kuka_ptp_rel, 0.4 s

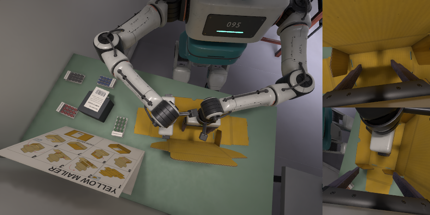R joints 96 41 -91 87 107 -101 -42, 451 -211 852, -25 6 -97, 97 0 -25, 127. L joints 84 -2 -90 72 80 -87 73, 476 -73 755, 7 0 -100, -2 -100 0, 110. Torso joints 234. Base. Camera 642 -226 1501, -34 -3 -94, -8 100 0

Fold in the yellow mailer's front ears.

R: PTP_REL {A1 -0.77, A2 8.51, A3 0.48, A4 18.24, A5 -9.86, A6 10.13, A7 7.83}
R: GRIP(121.1)
L: PTP_REL {A1 -0.14, A2 -0.04, A3 -0.10, A4 -0.13, A5 -0.09, A6 0.13, A7 -0.06}
L: GRIP(110.1)
SET_torso({t1 1.4})
